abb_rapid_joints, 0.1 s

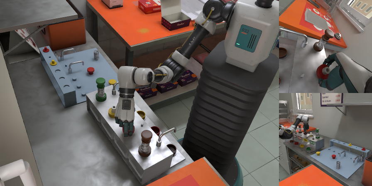R joints 30 15 92 33 -89 -27, 563 -263 941, 0 0 -100, 85 53 0, 45, tips 15 16 124, 24 77 126, 7 76 125, -10 43 56, -22 42 51. Torso joints 395. Base. Camera 1219 152 1834, -65 -37 -67, -55 83 7
MoveAbsJ [29.9,14.6,92.1,33.2,-88.5,-26.7], vmax, fine, tool0;
g_MoveTo 44.9;
Set_thumb [15.4,16.5,124.4];
Set_index [24.4,76.5,125.6];
Set_middle [6.6,76.2,125.0];
Set_ring [-9.9,43.2,55.9];
Set_little [-22.0,42.2,50.8];
Set_torso [395.2];
Set_base [0.0,0.0,0.0];

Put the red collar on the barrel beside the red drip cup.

MoveAbsJ [26.8,8.2,95.8,13.4,-85.1,-6.7], vmax, fine, tool0;
g_MoveTo 29.7;
Set_thumb [15.7,19.4,124.1];
Set_index [24.2,75.3,125.4];
Set_middle [6.6,74.9,124.7];
Set_ring [-9.9,41.8,60.9];
Set_little [-21.3,40.7,54.7];
Set_base [0.0,0.1,0.0];
